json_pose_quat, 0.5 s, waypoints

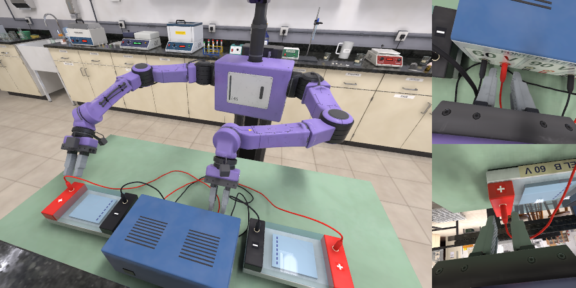R 713 -445 108, 73 19 -66, -25 97 0, 26. L 643 55 86, 55 6 -83, 11 -99 0, 26. Base. Camera 974 178 583, -75 -29 -59, -37 93 1
{"right": {"position": [0.713, -0.445, 0.108], "rotation": [0.412, -0.113, 0.903, 0.053], "gripper": 0.026}, "left": {"position": [0.643, 0.055, 0.086], "rotation": [0.016, -0.956, -0.052, -0.290], "gripper": 0.026}, "base": [0.000, 0.000, 0.000]}

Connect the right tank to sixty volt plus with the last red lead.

{"right": {"position": [0.644, -0.472, 0.176], "gripper": 0.071}, "left": {"position": [0.574, 0.065, 0.159], "rotation": [0.018, -0.937, -0.050, -0.346], "gripper": 0.074}}
